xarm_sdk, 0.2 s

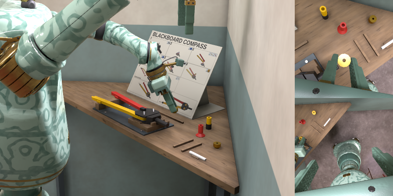R 472 -85 444, 0 0 -100, -10 -100 0, 110. L 510 182 111, 41 -11 -90, -28 -96 -1, 24. Base. Camera 169 -1223 662, 17 93 -34, 98 -17 0
right.set_servo_cartesian([472.5, -85.4, 444.1, 180.0, 0.2, -5.5])
right.set_gripper_position(850)
left.set_servo_cartesian([509.9, 182.1, 111.0, -179.4, -25.2, -16.3])
left.set_gripper_position(188)
base.move(0.0, 0.0, 0.0)

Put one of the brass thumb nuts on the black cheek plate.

right.set_servo_cartesian([472.3, -85.6, 444.2, 179.9, 0.2, -5.5])
left.set_servo_cartesian([487.8, 245.7, 110.0, -179.5, -24.8, -16.3])
left.set_gripper_position(129)
base.move(-0.1, -0.2, 0.0)
